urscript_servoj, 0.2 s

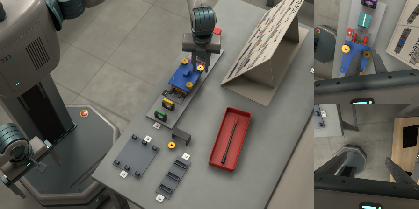R joints 97 50 -81 133 -77 98 -96, 436 -221 1025, 0 0 -100, 0 -100 0, 128. L joints 89 75 -85 115 91 -93 -14, 496 459 952, 1 0 -100, 80 60 0, 34. Torso joints 676. Base. Camera 1054 -259 2198, -39 34 -86, 72 69 -5
servoj([1.6947, 0.8789, -1.4113, 2.3195, -1.3387, 1.7024, -1.6784]) # right
rq_move(0) # right
servoj([1.5464, 1.3153, -1.4809, 2.0003, 1.5867, -1.6267, -0.2441]) # left
rq_move(188) # left
set_torso([0.676])
set_base([0.000, 0.000, 0.0000])

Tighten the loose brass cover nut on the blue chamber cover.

servoj([1.6906, 0.8792, -1.4135, 2.3211, -1.3441, 1.7002, -1.6781]) # right
servoj([1.5454, 1.3141, -1.4861, 1.9960, 1.5914, -1.6235, 0.4164]) # left
set_torso([0.678])
